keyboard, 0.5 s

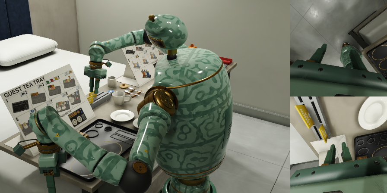R -260 771 1656, -11 98 -17, 85 1 -53, 20. L -273 705 858, 0 100 0, -7 0 100, 70. Base. Camera 903, 0 44 90, 100 0 0

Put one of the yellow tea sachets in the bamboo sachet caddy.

R> a31 f17 w35
